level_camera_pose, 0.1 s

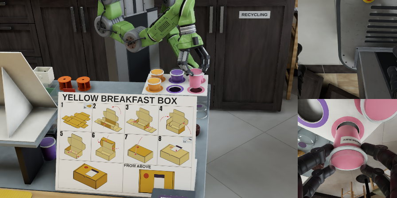R 147 679 1396, 15 94 -31, 90 0 44, 37, tips 19 -26 146, 18 27 146, -18 28 146, -18 -27 146. L 136 1136 1927, -14 97 21, -83 0 -56, 126, tips 18 74 147, 18 -74 147, -18 -74 147, -18 74 147. Base. Camera 1604, -3 50 87, 100 5 0
R537670599515594469590500544037t500500500i500500500m500500500r500500500 L534784732486597521417500444126t500500500i500500500m500500500r500500500 B500500500

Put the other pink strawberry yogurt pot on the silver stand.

R537672599518592465590500544023t500512497i500483495m500483495r500517495
